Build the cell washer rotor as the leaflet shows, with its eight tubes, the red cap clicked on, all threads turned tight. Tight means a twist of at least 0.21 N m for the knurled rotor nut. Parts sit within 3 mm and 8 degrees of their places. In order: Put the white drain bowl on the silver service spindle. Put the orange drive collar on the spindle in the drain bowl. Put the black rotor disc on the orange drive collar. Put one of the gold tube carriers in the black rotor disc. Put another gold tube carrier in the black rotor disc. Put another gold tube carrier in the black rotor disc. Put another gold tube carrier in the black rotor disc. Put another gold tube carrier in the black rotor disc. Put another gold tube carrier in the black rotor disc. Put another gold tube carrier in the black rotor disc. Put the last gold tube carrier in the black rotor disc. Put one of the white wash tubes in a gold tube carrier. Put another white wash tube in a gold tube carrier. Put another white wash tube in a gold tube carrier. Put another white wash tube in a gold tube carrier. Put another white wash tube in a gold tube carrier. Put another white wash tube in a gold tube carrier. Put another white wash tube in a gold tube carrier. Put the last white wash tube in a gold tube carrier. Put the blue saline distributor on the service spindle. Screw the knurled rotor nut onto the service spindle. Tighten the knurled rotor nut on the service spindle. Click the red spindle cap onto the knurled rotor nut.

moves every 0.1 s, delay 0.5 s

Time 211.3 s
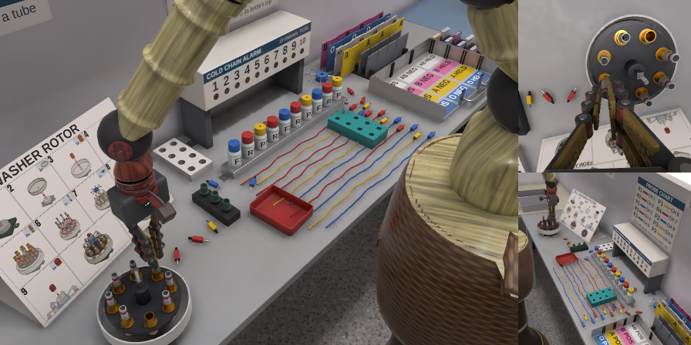C541 R450683399502600500432501427009e517533401

hold
R501496501
R502486501
R505475505500500500506
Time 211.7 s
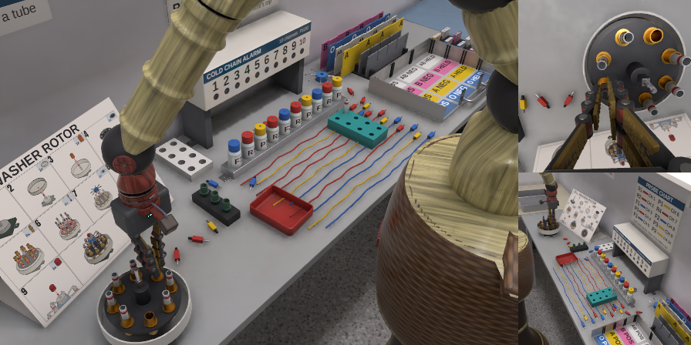C541 R449688399501600500432501427009e515536401

R515475520
R528483536
R536491548
R538495552
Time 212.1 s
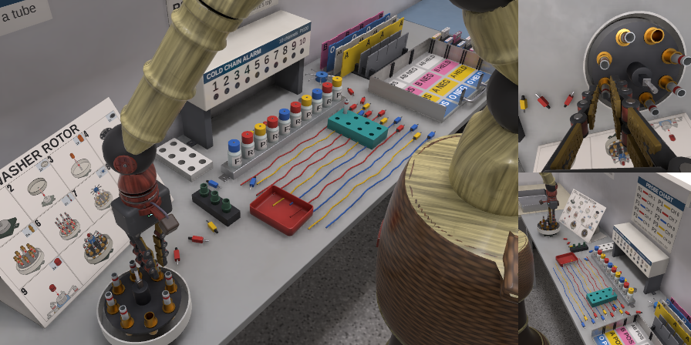C541 R450688399501600500432501427018e516536401

R539497554
R539498553
R539498553
R540499553
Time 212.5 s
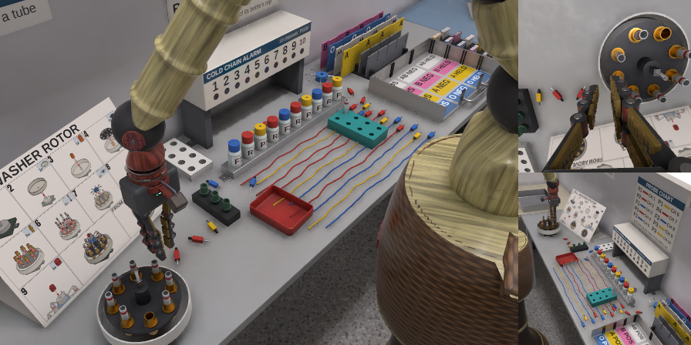C541 R455680406501600500432500427018e522528406

R540499554
R540499554
R539499554
R540501554
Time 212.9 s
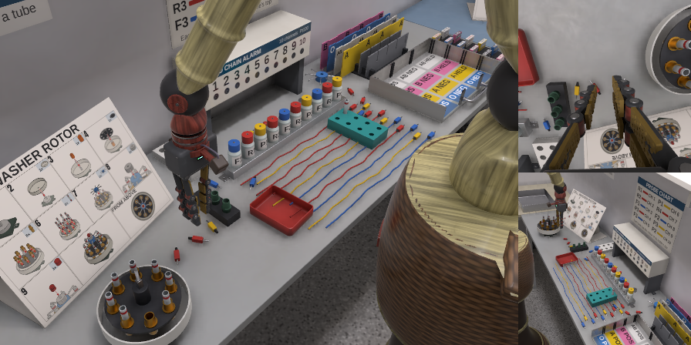C541 R470679428500600499432499427024e530523418

R539501554
R539501554
R539501554
R540501554
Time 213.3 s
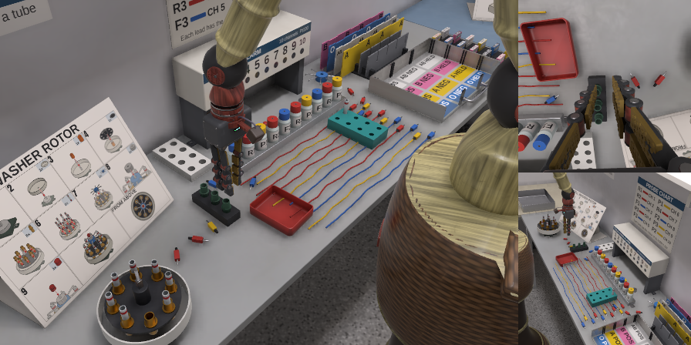C541 R486679450500600499432499427024e538520430

R540501554
R539501554
R539502553502500499500
R539502553
